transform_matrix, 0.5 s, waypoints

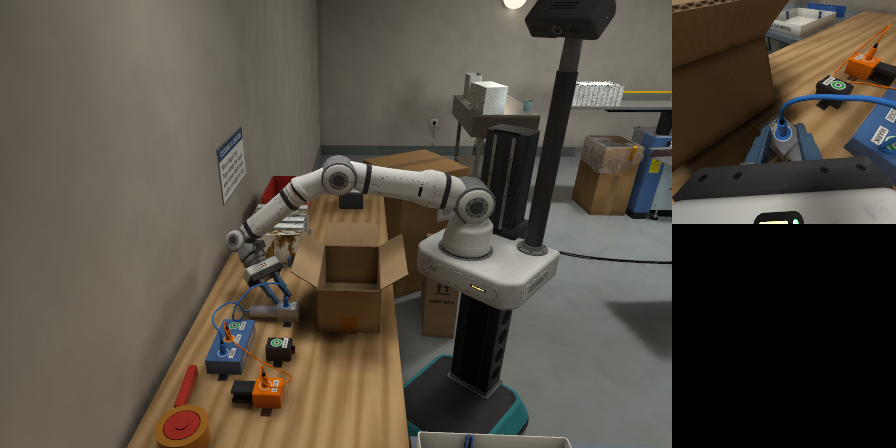R 555 -301 70, -2 84 -53, 100 4 1, 35. Base. Camera 1218 620 841, -63 -65 -43, -72 70 -1
matrix: -0.032 0.999 -0.025 0.555 0.534 0.038 0.845 -0.301 0.845 0.014 -0.534 0.070; gripper: 0.035
base: 0.000 0.000 0.000

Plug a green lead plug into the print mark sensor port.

matrix: 0.152 0.985 0.076 0.539 0.534 -0.147 0.833 -0.383 0.832 -0.086 -0.549 0.195
